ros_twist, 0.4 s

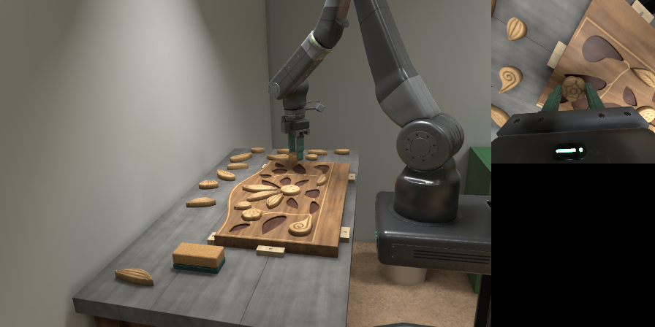R 420 -259 872, -1 0 -100, -59 81 0, 45. Base. Camera 212 954 1259, 29 -90 -32, -96 -28 -7

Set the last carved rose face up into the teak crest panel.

twist: {linear: {x: 0.098, y: 0.110, z: -0.022}, angular: {x: 0.00, y: 0.02, z: -0.67}}
gripper: {position: 0.036}
cmd_vel: {linear: {x: 0.000, y: 0.000}, angular: {z: 0.000}}
